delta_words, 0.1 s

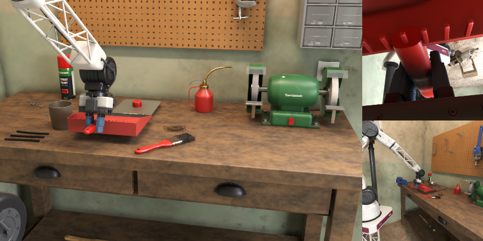R -279 477 1199, -7 94 -35, 98 0 -19, 22. Camera 551, 0 35 94, 100 0 0

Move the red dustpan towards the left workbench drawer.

R left 2 down 4 away 1 tipaway 0 close 21
